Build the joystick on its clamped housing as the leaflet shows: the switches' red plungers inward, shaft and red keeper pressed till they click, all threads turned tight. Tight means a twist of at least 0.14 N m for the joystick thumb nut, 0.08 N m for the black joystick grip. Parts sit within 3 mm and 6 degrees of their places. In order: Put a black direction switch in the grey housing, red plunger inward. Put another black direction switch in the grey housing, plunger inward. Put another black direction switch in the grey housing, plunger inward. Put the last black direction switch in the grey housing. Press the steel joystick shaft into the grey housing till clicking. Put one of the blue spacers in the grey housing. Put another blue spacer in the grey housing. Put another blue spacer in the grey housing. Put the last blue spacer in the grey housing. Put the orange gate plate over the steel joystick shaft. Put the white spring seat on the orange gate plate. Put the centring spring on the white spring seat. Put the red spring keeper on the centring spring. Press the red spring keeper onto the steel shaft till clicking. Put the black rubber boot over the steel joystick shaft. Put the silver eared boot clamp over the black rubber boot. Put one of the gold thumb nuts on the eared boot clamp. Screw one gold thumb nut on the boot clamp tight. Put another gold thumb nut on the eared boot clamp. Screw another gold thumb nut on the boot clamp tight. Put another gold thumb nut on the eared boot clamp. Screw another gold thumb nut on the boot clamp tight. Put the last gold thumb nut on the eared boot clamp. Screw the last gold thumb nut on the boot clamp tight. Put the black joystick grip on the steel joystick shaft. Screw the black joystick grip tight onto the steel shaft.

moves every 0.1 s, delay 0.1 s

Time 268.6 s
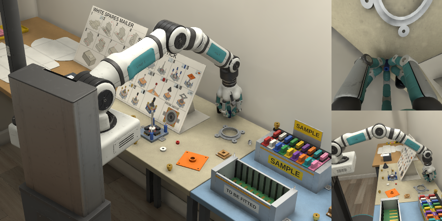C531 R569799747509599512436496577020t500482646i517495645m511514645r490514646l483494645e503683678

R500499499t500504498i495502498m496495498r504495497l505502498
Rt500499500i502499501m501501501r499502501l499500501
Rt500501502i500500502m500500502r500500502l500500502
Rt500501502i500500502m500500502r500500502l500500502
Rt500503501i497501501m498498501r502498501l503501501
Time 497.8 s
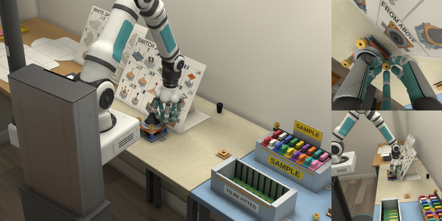C531 R500786715490599501570508429025t500479647i518493646m511516646r487516647l480494647e475639668

R500499498505448500500i501500501m501501500r500501500
R500499499506448500500i501500501
R500499499506449500500i501500500
R501499499505449500500
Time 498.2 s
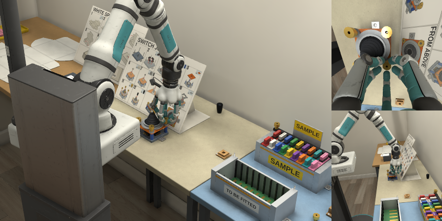C531 R500786715490599501599510500026t500479647i520493647m512517646r487517647l479493647e475639668

R501499499505449500500
R500499499506448500500
R500499499506448500500
R500499499505449500500
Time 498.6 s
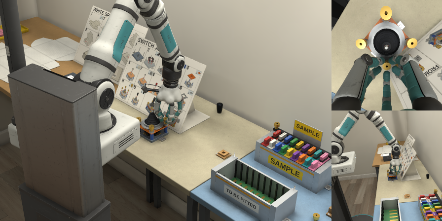C531 R500786715489599501570507571026t500479647i520493647m512517646r487517647l479494647e476639668

R500499498505449499500
R500500498506449500500
R499500498506449500500
R500499499505448499500
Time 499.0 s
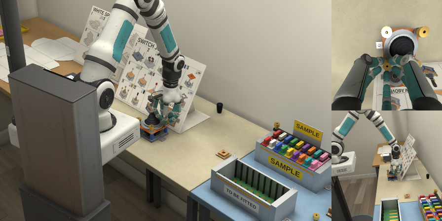C531 R500786715489599501500499600026t500479647i520494646m512517646r487517647l479494647e476639668

R500499499505448499500
R500499499506449500500
R500499499505450500500
R500502499504457500500
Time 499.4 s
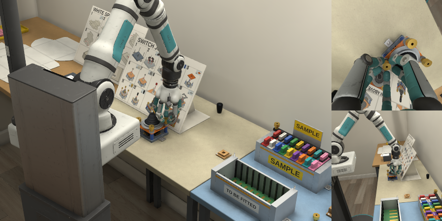C531 R500786715490599501430492571026t500479647i520494646m511517646r487517647l479494647e475639668

R499505498504467500500m502501501
R499504498502482500500m503502501
R499500499501494500500m503502501
Rm503502501
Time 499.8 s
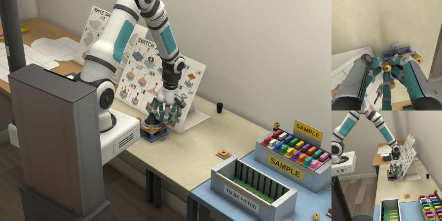C531 R500788715489599500408490537026t500479647i520494646m511516646r487517647l479494647e476640669

hold
Rt500502500i499500500m500501501r501498500l502501500
R500500499500501500500t500505500i496501500m498498501r503496500l505502500
R500500499500503500500t500505500m497498501r503496500l506502500
R500499499499506499500t500505500i496502500m496497500r503496500l506502500
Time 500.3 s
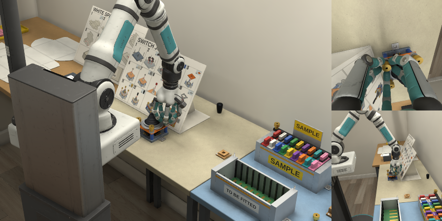C531 R500788715489599500408490538022t500482647i518494647m512515647r489515647l482494647e476640669

R500499499499511500500t500500499i495502500m496496499r503496499l501500499
R500499498498520500500m499499499r500499499
R500499498497530500500t500505498i496501498m497496498r502496498l507502497
R500499499496540500500t500509496i492503494m494492494r506491494l512503494
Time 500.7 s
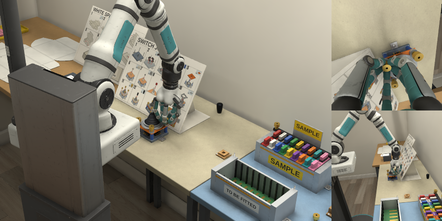C531 R500788715490599500419491559019t500482647i515495647m511513647r490515647l483495647e476640668

R500500500495547500500t500512495i488505491m490490492r509486491l517505491
R500500499495550500500m490488491
R500499499495551500500r507486492l516504492
R500499499495551501500i489506493r506486492l516503492
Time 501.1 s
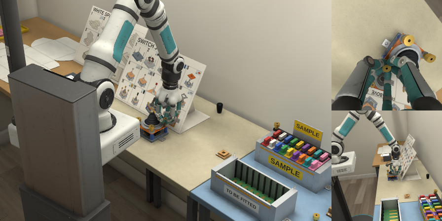C531 R500788715490599500468496595016t500485646i514494646m511512646r492515646l484496647e476640669

R500499499495551501500i489507493
R500499499495551500500
R500499499494551500500
R500499499494551501500i491508494m491490493r503487494l515502492
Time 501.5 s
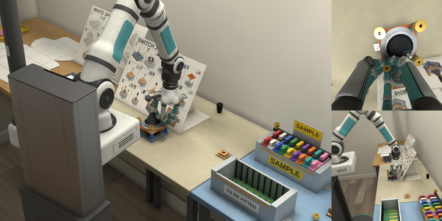C531 R500788715490599501543504590016t500484647i514493646m511511646r493515646l485496647e476640669

R500499498495551501500
R500499498495551500500t500511494i490508493r504486493l516503491
R500499498495551500500
R500499498495551501500r504486493
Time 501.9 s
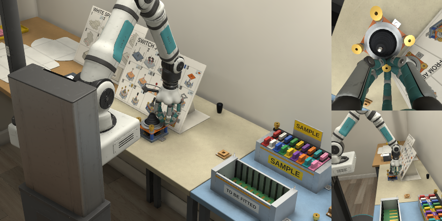C531 R500788715490600500597510524016t500484647i514494646m511511646r492514646l485496647e476640669

R500499498495551501500
R500499498495551501500
R499499498495551500500
R499499498494551500500
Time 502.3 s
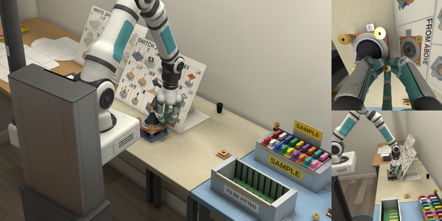C531 R500788715490599501585509449016t500484647i514494646m511511646r492514646l484496647e476640669

R499499498494551501500t500512493i491509494m492490493r504486493l517503490
R499499498495551501500
R499499498495551501500
R499499498495551501500
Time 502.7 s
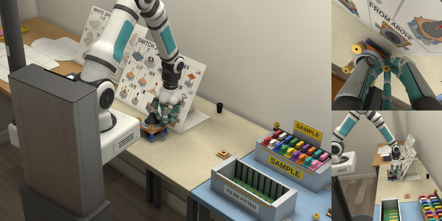C531 R500788715490599501525503403016t500484647i514494646m510511646r492514647l484496647e476640669

R499499498495550501500i492508495m493489494
R499499498495542500500
R499499499496532500500
R499499499498518501500
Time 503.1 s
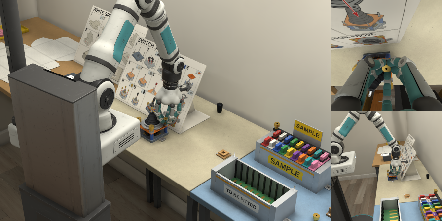C531 R500788715490600500458496409016t500485646i514495645m511512646r491514647l484496647e476640669

R499499498500506501500
hold
R499499499500500500500m493488492r504485492l518504489
hold
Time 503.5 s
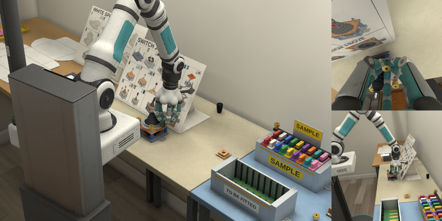C531 R500788715490599501449495414016t500485646i514495646m511512646r491514647l484496647e476640669

hold
R499498499501497501500t501509495i494505497m495491495r504489494l514503492
R500497499501492501500t500503499i498502499m498497499r501496498l505501498
R500495499502482500500t500499500i501500500m500500501r500501500l499500500
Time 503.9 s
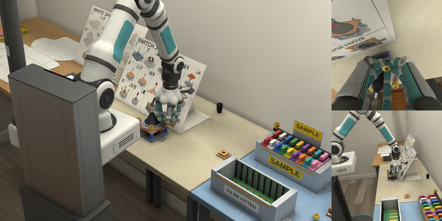C531 R500788715490599501451495413016t500484647i514495646m511512646r491514647l484496647e476640669

R500494499503471500500m500501500
R500495499504459500500t500500499m500500499r500501499
R500497499505452500500t500500499i500500499m500500498l499500499
R500499499506449500500t500498499i502499499m502502499r498502500l497500499
